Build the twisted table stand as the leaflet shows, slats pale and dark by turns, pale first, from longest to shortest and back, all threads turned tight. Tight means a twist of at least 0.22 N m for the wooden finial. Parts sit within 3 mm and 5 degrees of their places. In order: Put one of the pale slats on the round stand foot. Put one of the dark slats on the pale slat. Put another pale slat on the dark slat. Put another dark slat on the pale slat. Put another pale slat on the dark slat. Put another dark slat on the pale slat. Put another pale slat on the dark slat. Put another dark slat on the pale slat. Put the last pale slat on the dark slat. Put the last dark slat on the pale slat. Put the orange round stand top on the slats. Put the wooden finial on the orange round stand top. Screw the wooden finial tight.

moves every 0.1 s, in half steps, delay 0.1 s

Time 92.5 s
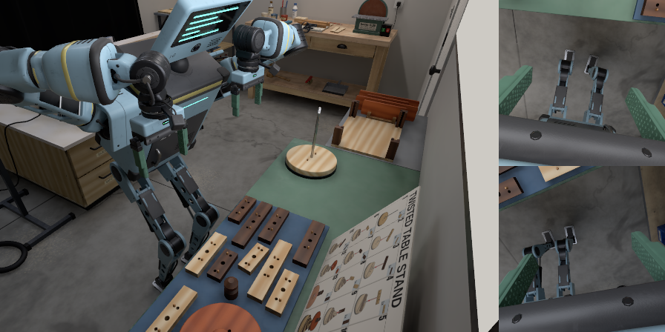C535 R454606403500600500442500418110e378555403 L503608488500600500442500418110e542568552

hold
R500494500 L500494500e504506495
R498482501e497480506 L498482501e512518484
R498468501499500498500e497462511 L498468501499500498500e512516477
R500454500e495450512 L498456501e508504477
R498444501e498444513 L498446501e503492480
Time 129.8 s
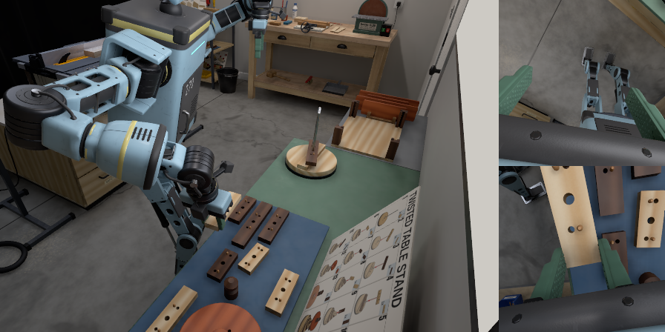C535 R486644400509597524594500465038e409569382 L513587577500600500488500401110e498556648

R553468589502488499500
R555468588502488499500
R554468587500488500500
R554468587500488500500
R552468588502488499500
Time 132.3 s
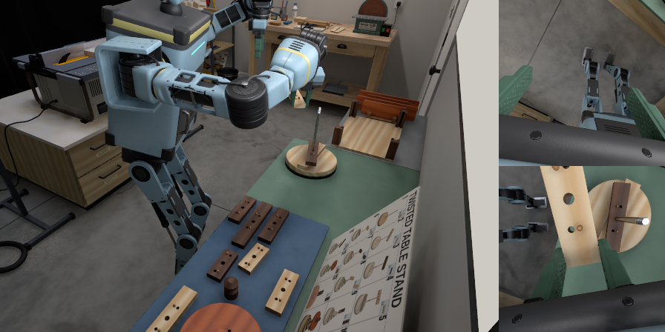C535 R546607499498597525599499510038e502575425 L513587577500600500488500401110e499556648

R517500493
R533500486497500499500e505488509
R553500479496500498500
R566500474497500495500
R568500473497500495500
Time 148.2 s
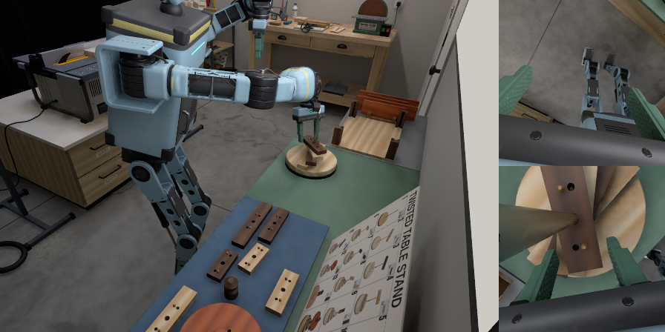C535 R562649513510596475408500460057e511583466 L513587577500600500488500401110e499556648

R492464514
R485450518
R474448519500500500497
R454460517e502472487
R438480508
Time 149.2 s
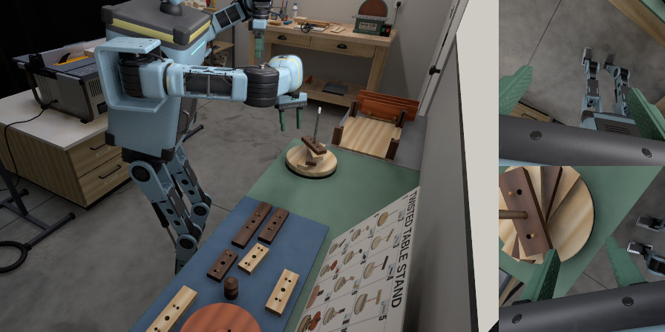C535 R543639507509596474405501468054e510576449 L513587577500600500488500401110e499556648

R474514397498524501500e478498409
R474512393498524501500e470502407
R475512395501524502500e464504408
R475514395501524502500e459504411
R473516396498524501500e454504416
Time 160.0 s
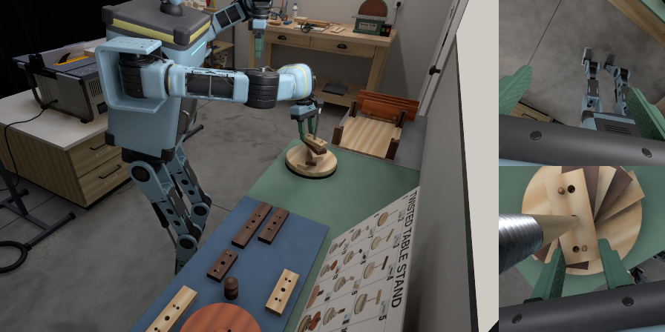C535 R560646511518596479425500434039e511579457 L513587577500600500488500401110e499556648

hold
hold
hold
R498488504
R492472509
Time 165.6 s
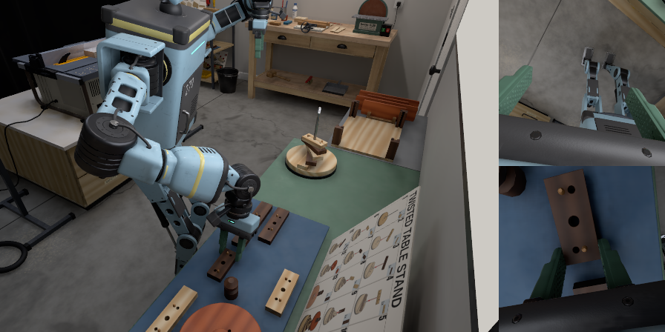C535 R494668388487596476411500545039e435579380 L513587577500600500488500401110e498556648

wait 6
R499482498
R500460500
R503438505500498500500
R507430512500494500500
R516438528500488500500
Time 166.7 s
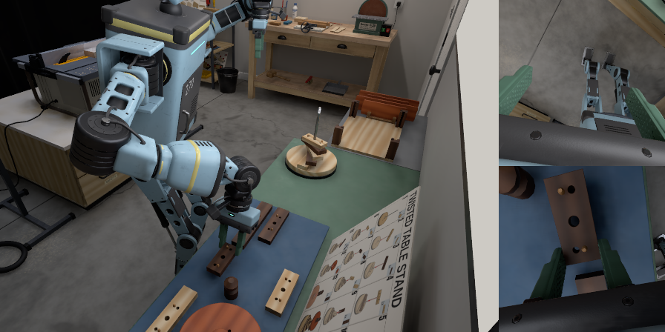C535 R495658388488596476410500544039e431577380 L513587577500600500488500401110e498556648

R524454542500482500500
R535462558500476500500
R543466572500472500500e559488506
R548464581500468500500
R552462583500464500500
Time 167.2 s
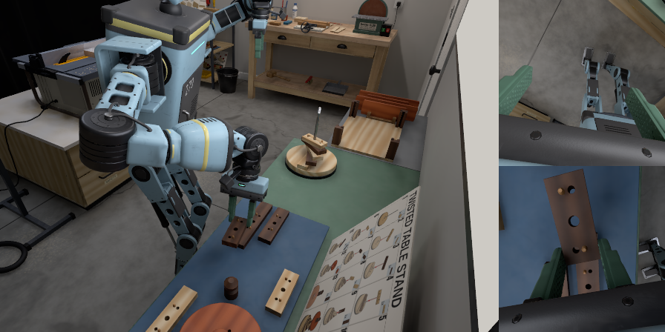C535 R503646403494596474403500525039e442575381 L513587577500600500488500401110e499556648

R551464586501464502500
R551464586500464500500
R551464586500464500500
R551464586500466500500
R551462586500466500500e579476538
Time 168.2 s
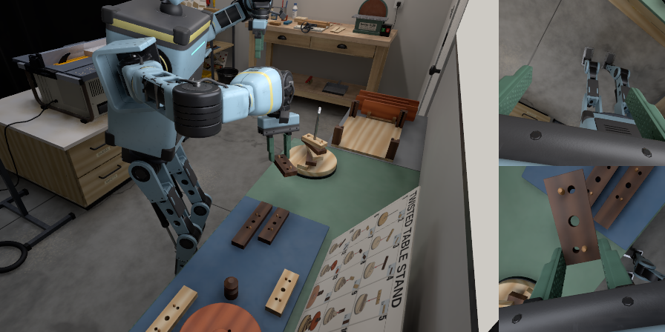C535 R530625450511596475409500459039e483565401 L513587577500600500488500401110e498556648

R549466587500466500500e558480561
R550462589502466499500e554480563
R552462588502464499500e548480565
R551462586500464500500
R546464582499466498500
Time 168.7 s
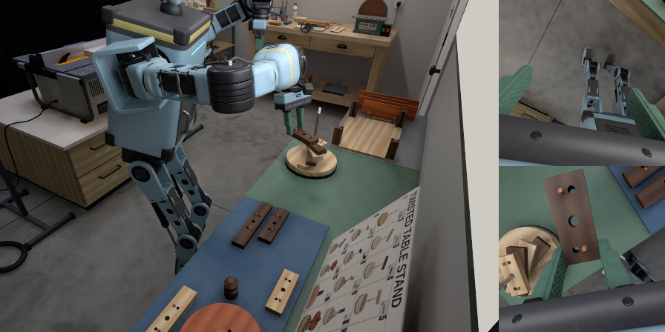C535 R544615474518596480428499431039e497560419 L513587577500600500488500401110e498556648

R543470577500468500500
R537472564502474499500
R529478550502480499500
R520486535501486497500
R513490523499490498500
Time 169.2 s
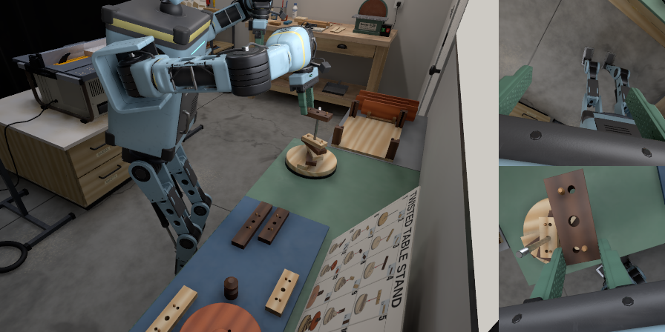C535 R554608492522596485447499415039e504558433 L513587577500600500488500401110e498556648

R507494512
hold
hold
hold
hold
R504500516501500502500
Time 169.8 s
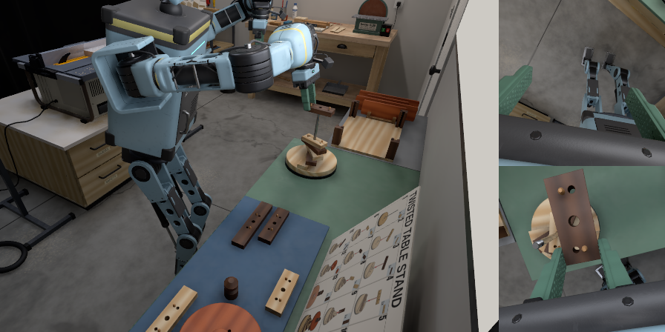C535 R555607494523596485449499414039e505558434 L513587577500600500488500401110e498556648

R508500535500500504500e513494539
R512500553498500505500e517492559
R515500563496500505500
R512504553498500504500
R507506537499500503500
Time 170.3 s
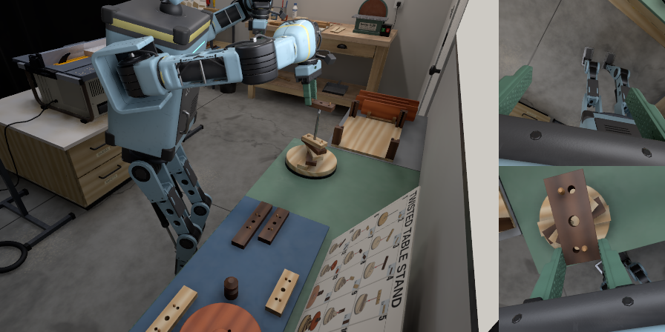C535 R558608507519597483449495414039e508557449 L513587577500600500488500401110e499556648

R504510519
R501514506
R500516500
R500514500
hold
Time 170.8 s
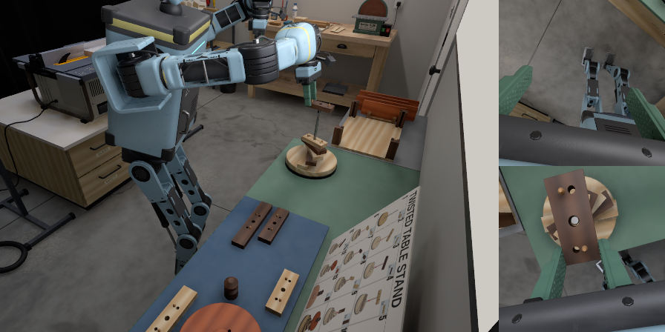C535 R558611509518597483449495414039e509559451 L513587577500600500488500401110e498556648

hold
hold
R502510499
R502522499
R502530499
R500532500501500497500
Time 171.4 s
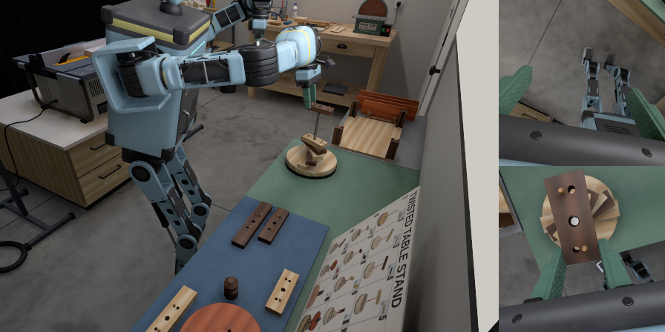C535 R559614509518597484449495414039e510562451 L513587577500600500488500401110e498556648

R499534498502500492500
R497536499502500492500e499510487
R497544499502500495500
R500554500
R500564500
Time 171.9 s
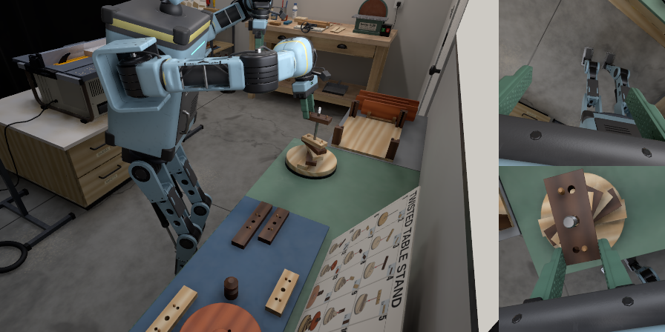C535 R558625509523596485449499414039e510567449 L513587577500600500488500401110e499556648

R500568500
R500558500
R500542500
R500530500
R498522501e501506502
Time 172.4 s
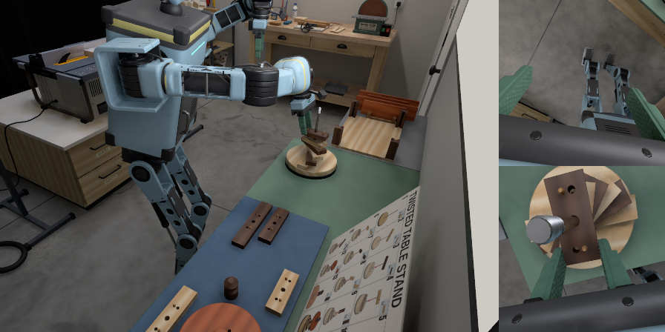C535 R558640509523596485449499414039e510575449 L513587577500600500488500401110e499556648

R500512500e501498502
hold
hold
R500500500500500500519
hold
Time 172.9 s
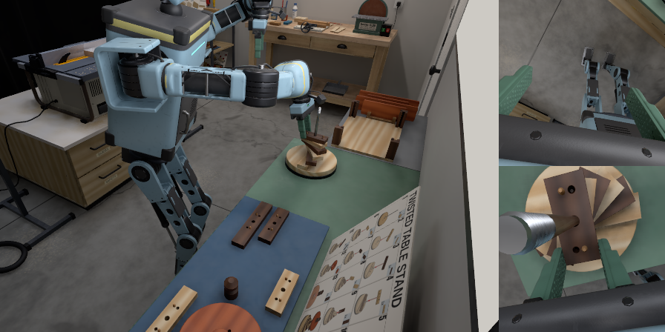C535 R558642509523596485449499414039e511575450 L513587577500600500488500401110e499556648

hold
R500500500
R497490502
R490472506
R483456507
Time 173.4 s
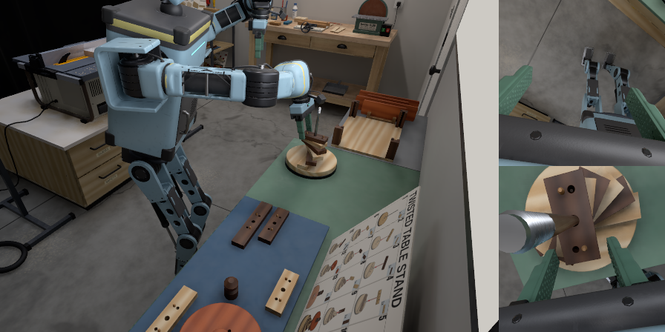C535 R558640509523596485449499414058e510573449 L513587577500600500488500401110e499556648

R479448503500502500500
R475456489500506500500
R474478471500512500500
R470498451501518502500
R465508430501522502500e482496439
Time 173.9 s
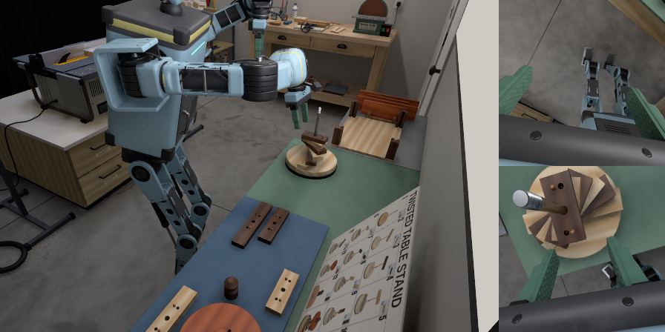C535 R551631506523596484444499417058e509569442 L513587577500600500488500401110e499556648

R459514415498526501500e476496429
R457516407498530501500e470502423
R455520401500532500500e465508419
R459518399500534500500e457506416
R461520398501534502500e453508421
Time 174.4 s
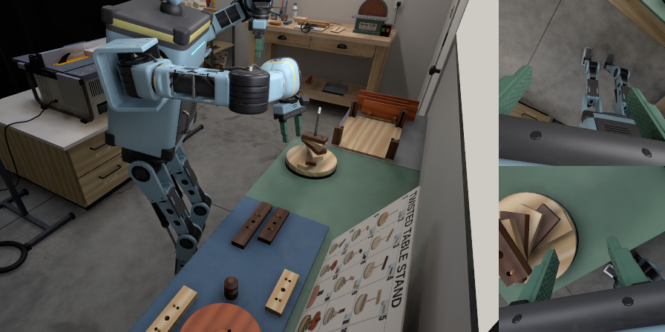C535 R540635482518596479424500435058e500569421 L513587577500600500488500401110e499556648

R467518397500532500500e446508425
R472520394498532501500e444510430
R478518393498534501500e443508436
R484522394501534502500e443510440
R492518392500532500500e443508447
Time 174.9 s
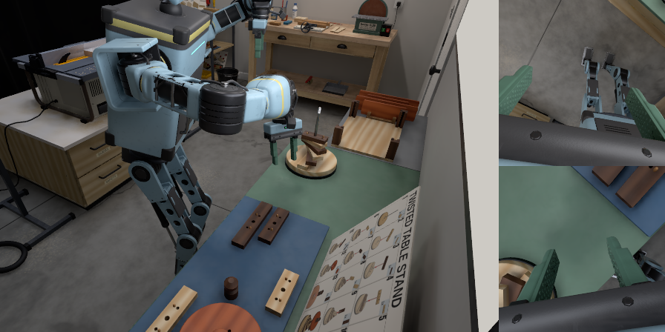C535 R533640453510596474407500462058e484572402 L513587577500600500488500401110e499556648

R496518392500532500500e445508455
R499516393500532500500
R499518393498532501500
R499518393498532501500
R501518392500534500500
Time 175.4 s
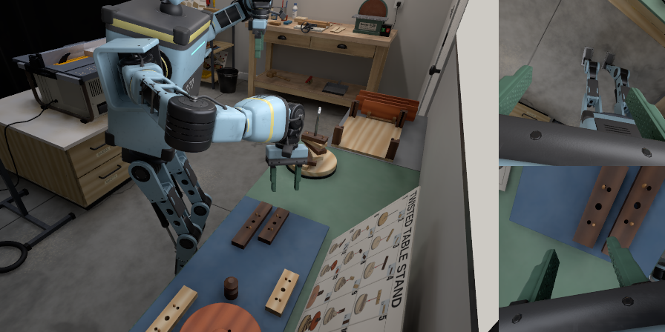C535 R532645424502596473400499491058e471575391 L513587577500600500488500401110e499556648

R499518393500534500500e467504482
R499518393499532498500e473500485
R502518393499532498500
R501518396500532500500
R500516399500530500500
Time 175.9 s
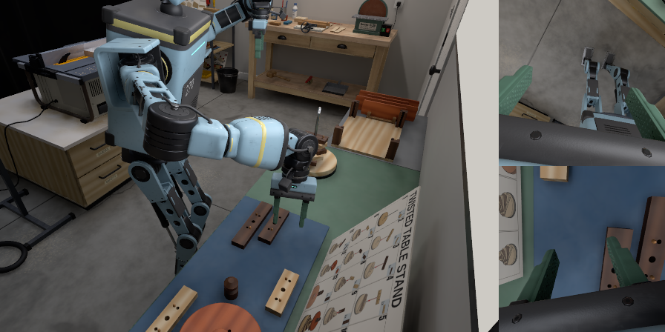C535 R532650395493596474403499523058e464576388 L513587577500600500488500401110e499556648

R499516409499526498500
R500514424497524499500
R502508443498518501500
R502506462500512500500
R499504478e503496501
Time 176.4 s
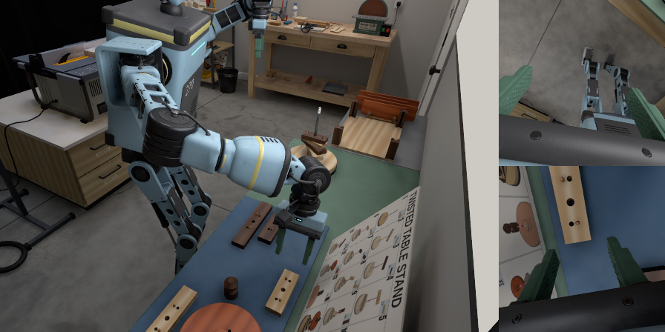C535 R533653374488596476410499543058e465579388 L513587577500600500488500401110e499556648

hold
hold
R500500500
hold
R500508500
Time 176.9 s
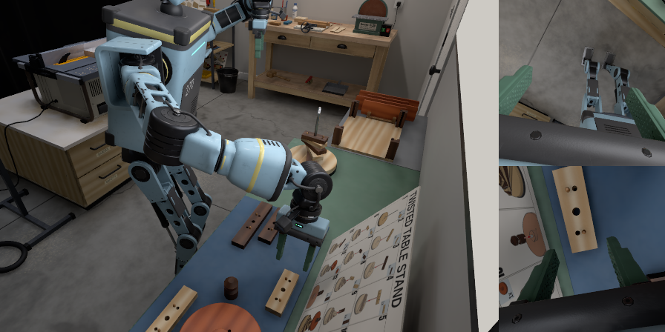C535 R532654372488596476410500545058e465578388 L513587577500600500488500401110e499556648

R500524500
R502540499
R502550499
R501548502
R500540500
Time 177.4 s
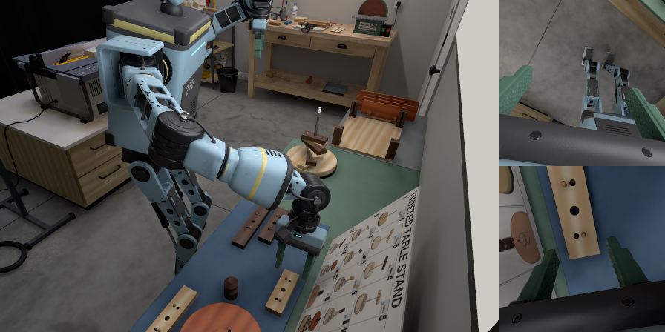C535 R533664372488596476410499545058e467583390 L513587577500600500488500401110e499556648

R500526500
R500512500
hold
hold
R500500500500502500460
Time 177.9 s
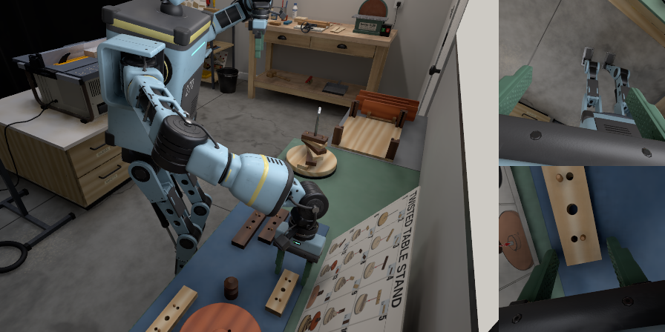C535 R533667372488596476410500544058e468584391 L513587577500600500488500401110e499556648

R500500500500502500460
R500502500500500500460
R500502500500500500490
R500502500500500500490
R500502500500500500490
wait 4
R500482500
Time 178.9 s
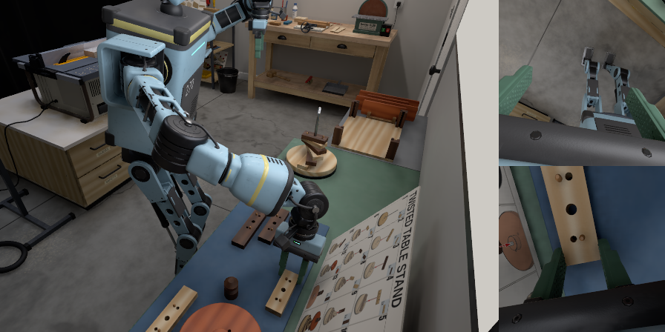C535 R533667372488596476411500545038e468584391 L513587577500600500488500401110e499556648

R498460501
R501436506500498500500
R504428519500496500500e489466493
R507434537500494500500
R512448558500490500500
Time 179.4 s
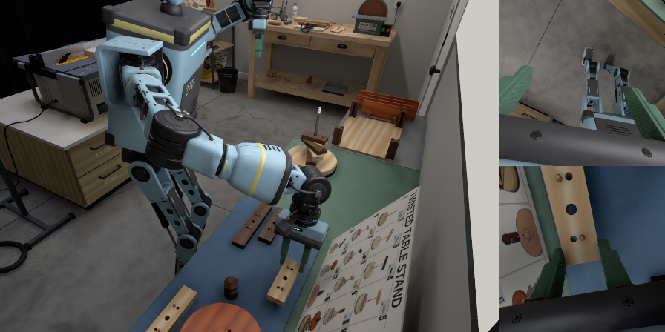C535 R533654375489596476410501543038e465577388 L513587577501600500488500401110e498556648

R515460579499484503500
R519460590501482502500
R520462597500480500500e523480512
R519462598500478500500
R519462598500476500500
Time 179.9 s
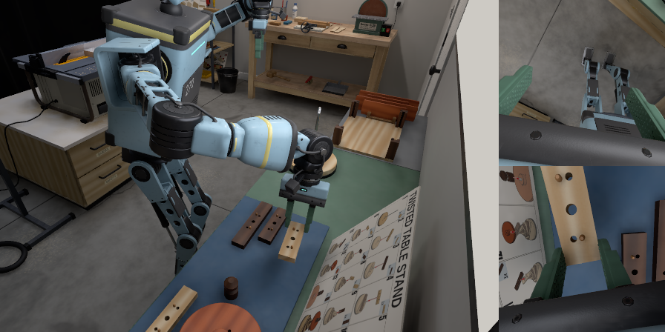C535 R537642398493596474404500528038e469573391 L513587577500600500488500401110e498556648

R520464597501472502500
R520464597501464502500
R521462598500458500500e538478527
R521462598500452500500e536474528
R521462598500446500500e538478531
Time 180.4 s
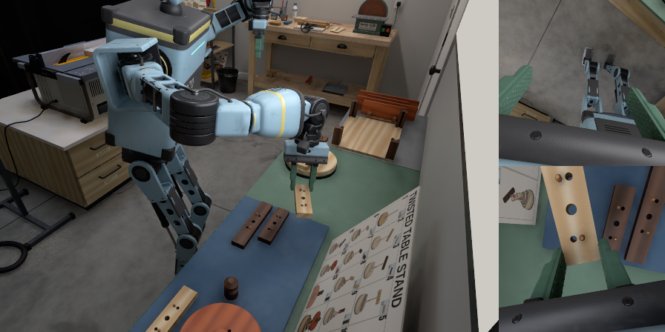C535 R543632424501596472400500496038e479568397 L513587577500600500488500401110e499556648

R523462597501444502500e537480532
R523462597501444502500e537480537
R521462598500444500500e536480539
R520462599502442499500e537480541
R521464601500442500500e536482544
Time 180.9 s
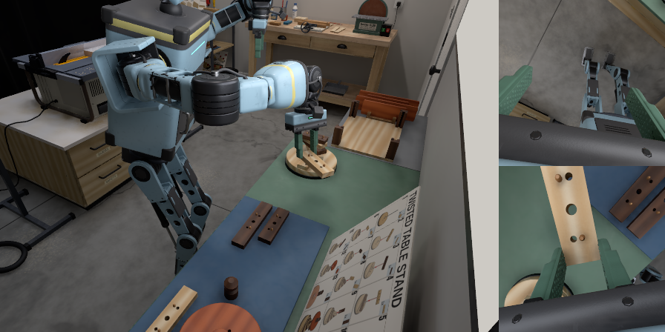C535 R548622451514596476416499446038e489563408 L513587577501600500488500401110e499556648

R522462600500444500500e537482548
R520460597502446499500e532480548
R517468591500448500500e531486547
R516468581500454500500e527486544
R514474570500460500500e523488540
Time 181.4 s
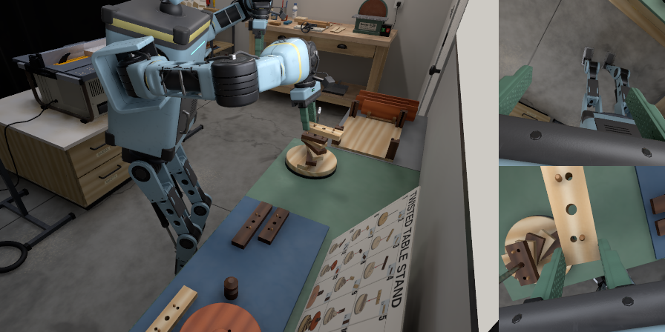C535 R553612477523596486454498411038e498558421 L513587577500600500488500401110e499556648

R512478558502468499500
R508482546502474499500
R506488531500482500500
R504492519500488500500
R502496508
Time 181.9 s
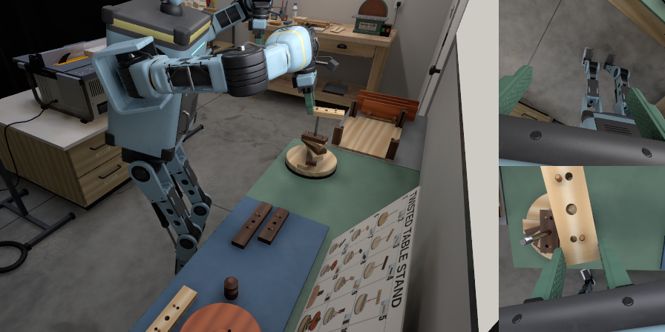C535 R556607490526596492477499403038e501557427 L513587577500600500488500401110e499556648

hold
R500500500
hold
R499502503
R499500519498500501500
R498500538498500504500
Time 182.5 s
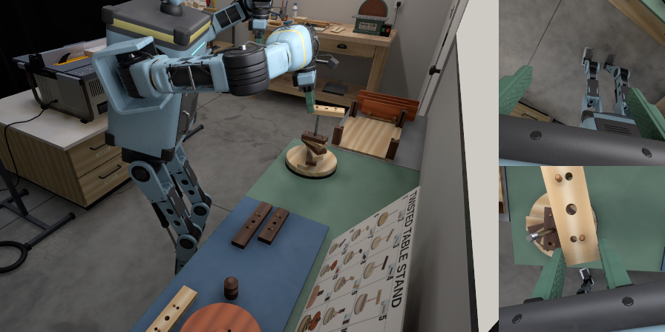C535 R556607492526596493478498402038e502557429 L513587577500600500488500401110e499556648

R496500558498500504500
R495500567498500504500
R495502560498498504500e516492557
R497506543498498504500
R498510522
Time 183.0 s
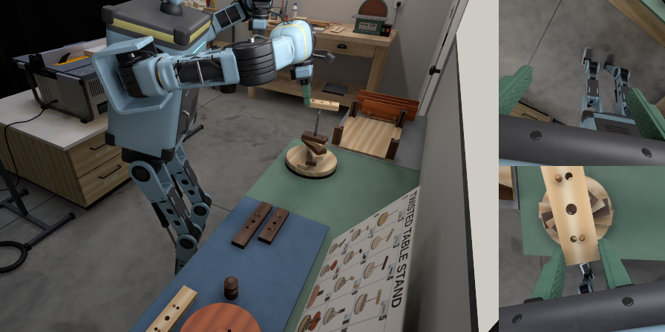C535 R555607506522597490479495402038e507556443 L513587577501600500488500401110e498556648

R498516505
R500514500
R500512500
R500508500
hold
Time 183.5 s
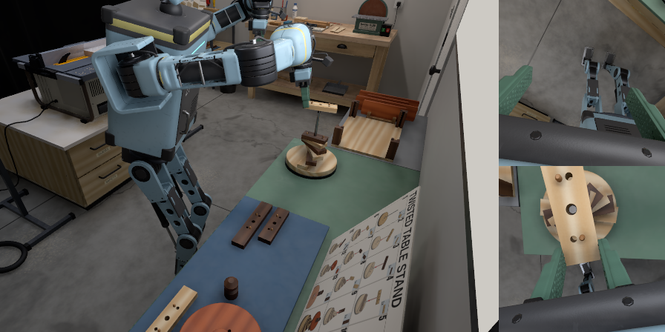C535 R554611507522597490479495402038e507558443 L513587577500600500488500401110e499556648

hold
R501510502
R503522501
R501532502502500499500
R500536500502500496500
R497540499503500494500
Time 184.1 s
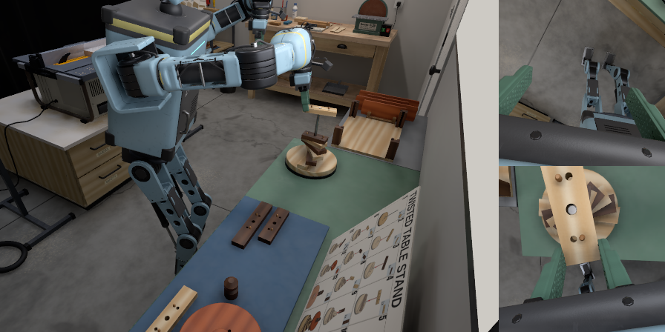C535 R555616507523597491479496402038e508561443 L513587577500600500488500401110e498556648

R497542499505500493500
R499554498e501524490
R500564500e503528498
R500562500e504530502
R500548500e502524503
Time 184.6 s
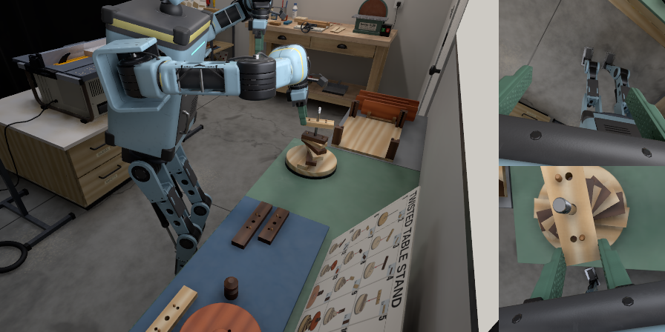C535 R554630507526596493479499402038e508568441 L513587577500600500488500401110e499556648

R500536500
R500526500
R500514500
R500504500
hold
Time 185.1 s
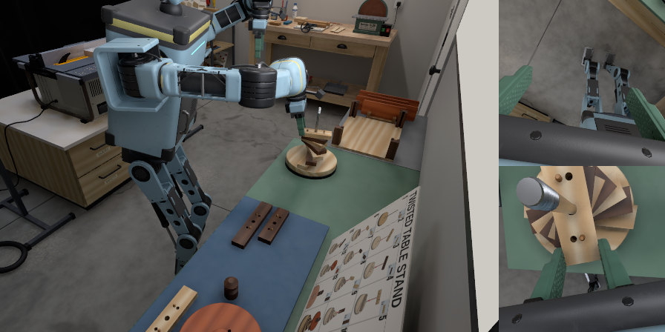C535 R555638507526596493479499402038e509571441 L513587577500600500488500401110e498556648

hold
R500502500500500500519
hold
hold
hold
R496488500
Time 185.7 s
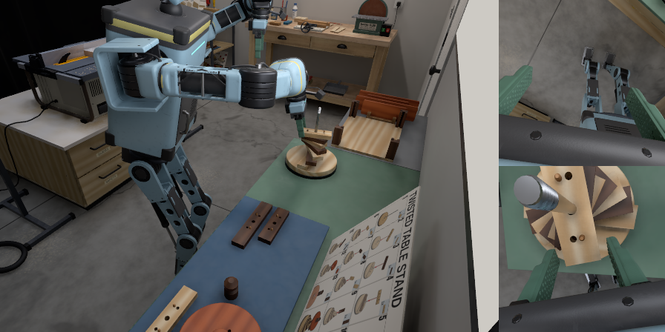C535 R555638507526596493479499402057e509572441 L513587577500600500488500401110e499556648

R489472501
R484456500
R478448498500498500500
R475458489500494500500
R479478475500490500500
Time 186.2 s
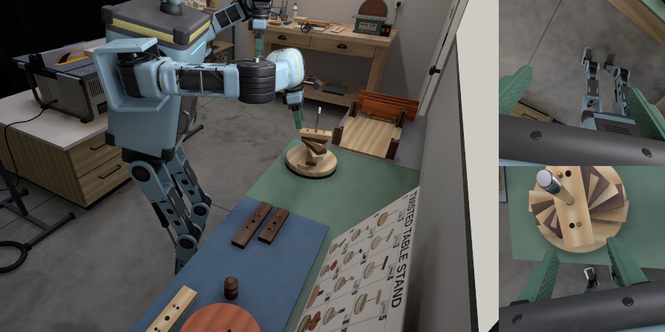C535 R550628507527596494481499402057e507566438 L513587577500600500488500401110e498556648

R482500455501484502500e480492449
R482512439501478502500
R477520423500472500497
R473526412498468501500
R472526406498466501500
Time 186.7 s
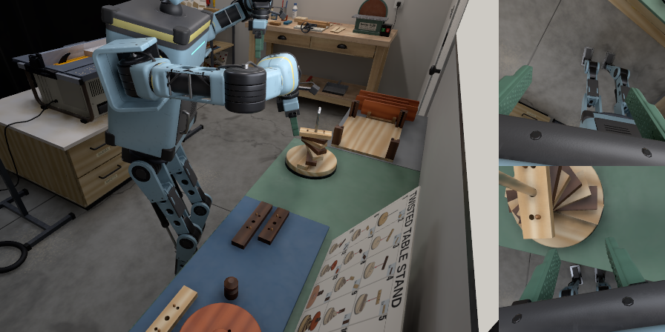C535 R544631489527596500503499400054e498567419 L513587577500600500488500401110e498556648

R473526405500466500500e434512411
R472526406500466500500e427510415
R471526404500466500500e422512423
R471528404500466500497e418514429
R471528404500464500500
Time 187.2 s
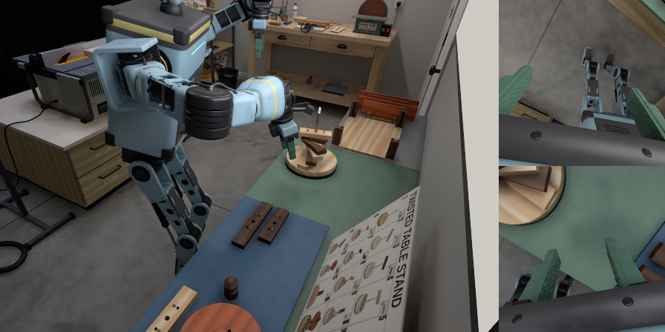C535 R536638463525596508535499406052e478571396 L513587577500600500488500401110e499556648

R471526404498464501500
R471524404498466501500
R471526404500466500500
R471528404500464500500
R471526404500464500497
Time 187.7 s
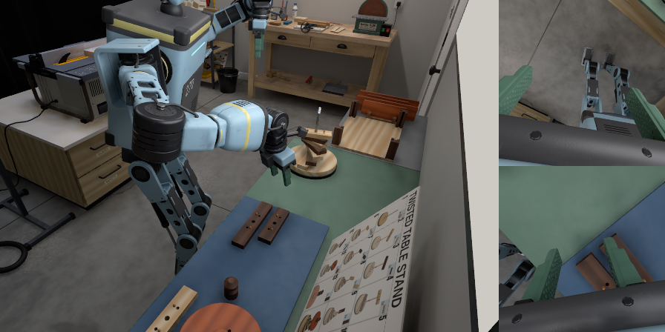C535 R529645437521597516564499423051e456575384 L513587577500600500488500401110e499556648

R471526404498466501500e437502483
R470526407498466501500e446500487
R473524412500466500500e456502491
R475524420500470500500
R480514433499476498500
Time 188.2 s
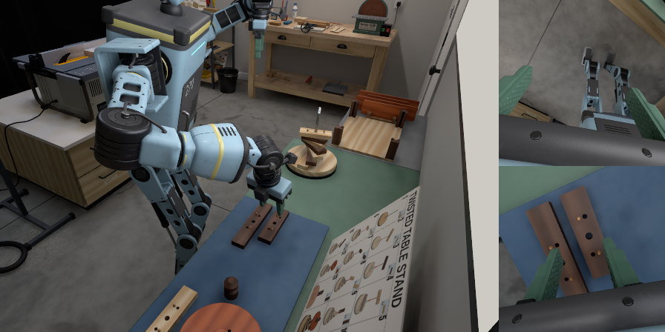C535 R521652413514597522584500446048e442576381 L513587577501600500488500401110e499556648

R484514452498482501500
R488510467498488501500
R495504482500494500500
R498502492
hold
